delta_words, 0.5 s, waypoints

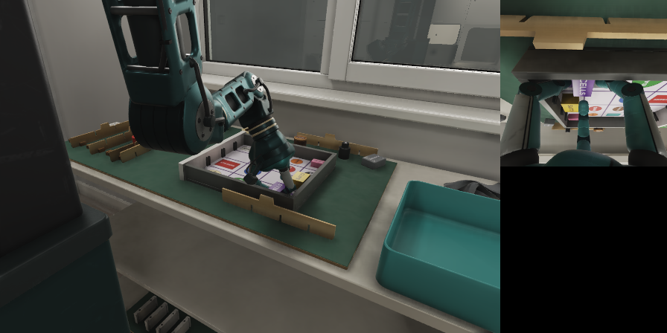R 70 367 659, 20 92 33, -51 -20 84, 46, tips 0 -31 153, 27 15 154, -27 16 152. Base. Camera 407, 0 43 90, 100 -1 0

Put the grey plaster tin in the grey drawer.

R up 24 open 1t500500500i503501499m500500500
